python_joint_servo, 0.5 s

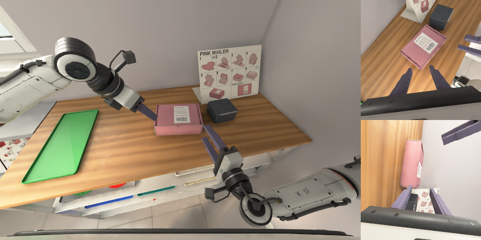R joints 59 47 -119 137 -48 -85 16, 426 -104 961, 95 28 -14, 14 0 99, 60. L joints 74 47 -62 119 76 -86 27, 480 125 1028, 35 -29 -89, -64 -77 0, 60. Torso joints 388. Base. Head 0 48. Camera 149 0 1355, 67 0 -74, 0 -100 0
right.servo_j([1.031, 0.826, -2.084, 2.395, -0.831, -1.485, 0.287])
right.gripper.move(0.060)
left.servo_j([1.294, 0.821, -1.081, 2.069, 1.320, -1.494, 0.476])
left.gripper.move(0.060)
torso.move(0.388)
base.move(0.000, 0.000, 0.000)
head.move(-0.001, 0.839)

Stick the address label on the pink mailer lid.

left.servo_j([1.294, 0.821, -1.081, 2.069, 1.318, -1.493, 0.477])
base.move(-0.053, 0.000, 0.000)
head.move(-0.002, 0.837)
